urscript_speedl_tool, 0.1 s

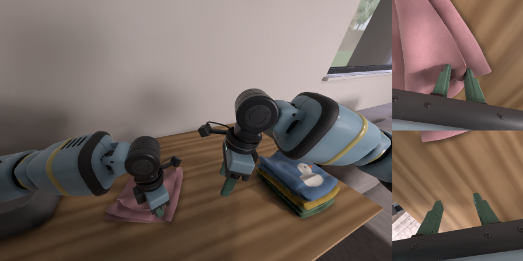R 78 296 239, -16 99 1, 12 1 99, 55. L -117 405 229, -1 100 1, 57 1 -82, 25. Base. Head 0 30. Camera 1181, 0 50 87, 100 0 0

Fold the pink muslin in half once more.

speedl(in_tool([0.000, 0.000, 0.000, 0.00, 0.00, 0.00]), a=5) # right
rq_move(127) # right
speedl(in_tool([-0.006, 0.017, -0.001, 0.00, 0.00, 0.00]), a=5) # left
rq_move(216) # left
set_base([0.000, 0.000, 0.00])
set_head([0.00, 0.00])
